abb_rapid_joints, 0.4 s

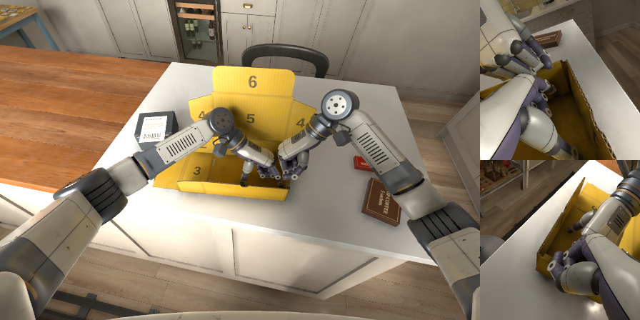R joints 41 31 -36 92 79 -99 -39, 473 -146 68, -28 -12 -95, 5 99 -14, 0, tips 35 68 98, 21 42 63, 5 40 64, -10 38 58, -22 38 55. L joints 53 14 -64 71 96 -73 -45, 475 -64 25, -34 -10 -93, 5 99 -13, 69, tips 15 12 123, 16 -102 125, 6 -43 74, -10 -40 66, -21 -39 60. Torso joints 928. Base. Head 0 52. Camera 121 0 593, 62 0 -79, 0 -100 0
T_ROB_R: MoveAbsJ [40.7,30.5,-36.4,92.1,79.4,-99.3,-38.7], vmax, fine, tool0;
T_ROB_R: g_MoveTo 0.0;
T_ROB_R: Set_thumb [35.3,67.6,98.3];
T_ROB_R: Set_index [20.9,42.0,63.5];
T_ROB_R: Set_middle [5.0,40.5,64.3];
T_ROB_R: Set_ring [-9.6,37.7,58.4];
T_ROB_R: Set_little [-22.1,37.7,54.6];
T_ROB_L: MoveAbsJ [52.8,13.7,-64.1,71.4,96.3,-72.9,-45.0], vmax, fine, tool0;
T_ROB_L: g_MoveTo 69.5;
T_ROB_L: Set_thumb [15.4,12.0,123.1];
T_ROB_L: Set_index [16.0,-101.6,124.7];
T_ROB_L: Set_middle [6.2,-43.4,74.2];
T_ROB_L: Set_ring [-10.1,-40.2,66.0];
T_ROB_L: Set_little [-21.2,-38.7,59.9];
Set_torso [928.1];
Set_base [0.0,0.0,0.0];
Set_head [0.0,52.0];

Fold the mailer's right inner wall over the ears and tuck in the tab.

T_ROB_R: MoveAbsJ [41.3,30.4,-36.9,92.2,78.7,-99.9,-37.5], vmax, fine, tool0;
T_ROB_R: Set_thumb [27.8,58.1,111.0];
T_ROB_R: Set_index [20.9,41.7,63.5];
T_ROB_R: Set_middle [5.0,40.5,64.2];
T_ROB_R: Set_ring [-10.6,37.7,58.5];
T_ROB_R: Set_little [-21.8,37.0,54.8];
T_ROB_L: MoveAbsJ [51.6,14.3,-63.1,70.1,97.0,-72.8,-48.2], vmax, fine, tool0;
T_ROB_L: g_MoveTo 70.9;
T_ROB_L: Set_thumb [15.5,11.5,123.3];
T_ROB_L: Set_index [15.9,-105.4,124.3];
T_ROB_L: Set_middle [6.2,-43.3,73.9];
T_ROB_L: Set_ring [-10.1,-40.3,65.6];
T_ROB_L: Set_little [-20.9,-38.6,60.0];
